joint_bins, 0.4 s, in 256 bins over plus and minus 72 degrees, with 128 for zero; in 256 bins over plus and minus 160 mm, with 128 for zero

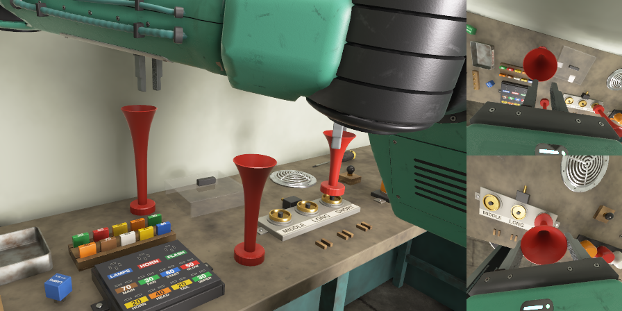R joints 98 51 -103 123 -90 82 -141, 478 -212 183, 0 -1 -100, 53 -85 1, 79. L joints 99 34 -88 82 -84 97 -126, 675 193 304, 1 0 -100, 11 -99 0, 25. Torso joints 673. Base. Camera -103 508 412, 78 -55 -30, -56 -83 4

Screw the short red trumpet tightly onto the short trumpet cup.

127 128 127 128 126 127 129 165 128 128 128 128 128 128 128 57 128 128 128 128
